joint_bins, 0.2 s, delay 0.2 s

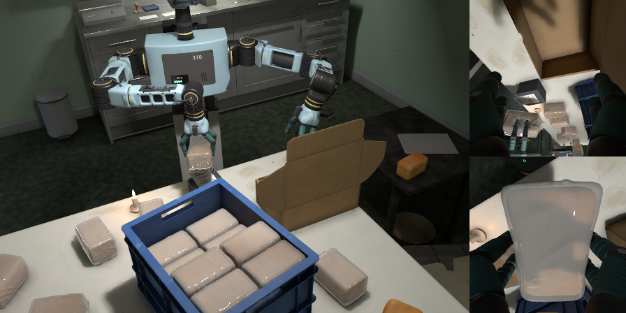R joints 92 16 -89 96 92 -91 -2, 428 7 205, 0 0 -100, 14 99 0, 74, tips 19 -43 131, 19 47 131, -19 47 131, -19 -46 131. L joints 79 60 -63 78 100 -99 -160, 524 336 261, 1 -34 -94, 100 2 0, 112, tips 18 66 131, 19 -66 131, -19 -66 131, -19 66 131. Torso joints 724. Base. Camera 1734 35 1064, -82 6 -57, 11 99 -6

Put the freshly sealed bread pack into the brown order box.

128 129 128 130 128 128 129 134 128 128 128 128 128 128 128 128 128 128 128 128 128 129 128 130 128 128 129 255 128 128 128 128 128 128 128 128 128 128 128 128 128 156 143 151
